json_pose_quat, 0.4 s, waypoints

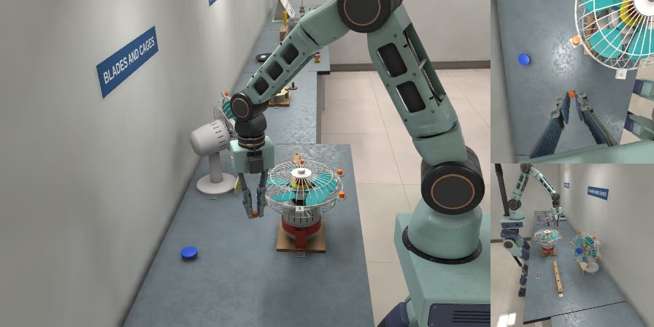R 424 -182 218, 1 -1 -100, -96 -28 -1, 14. Base. Camera 312 810 863, 11 -88 -46, -99 -10 -6
{"arm": {"position": [0.424, -0.182, 0.218], "rotation": [0.001, 0.801, -0.598, 0.008], "gripper": 0.014}, "base": [0.000, 0.000, 0.000]}

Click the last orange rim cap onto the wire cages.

{"arm": {"position": [0.328, -0.221, 0.241], "rotation": [0.002, 0.705, -0.709, 0.001], "gripper": 0.000}}
